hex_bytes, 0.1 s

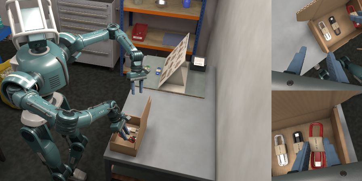R -14 1085 938, 42 90 -13, -29 0 -96, 28. L 41 963 1169, 6 91 -41, -85 -17 -50, 43. Base. Camera 1174, 2 63 77, 100 -3 0

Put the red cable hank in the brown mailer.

7A48008C1800800800CCD81F7827DE76586B9489C1800800800
